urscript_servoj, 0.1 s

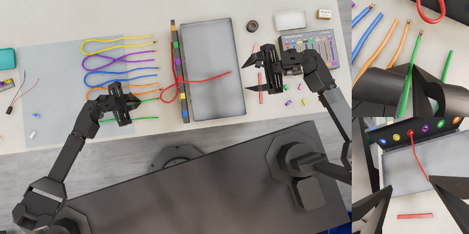R joints 2 -6 108 36 73 93, 399 -341 134, 10 57 -82, 99 -17 0, 66. L joints 39 35 73 33 54 112, 452 38 12, 0 -56 -83, -100 3 -1, 6. Camera 290 -56 982, 7 -2 -100, -31 -95 0
servoj([0.0433, -0.1085, 1.8924, 0.6277, 1.2754, 1.6198]) # right
rq_move(1) # right
servoj([0.6800, 0.6045, 1.2768, 0.5702, 0.9463, 1.9544]) # left
rq_move(233) # left

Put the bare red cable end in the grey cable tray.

servoj([0.6897, 0.5725, 1.3191, 0.5793, 0.9484, 1.9160]) # left
rq_move(252) # left
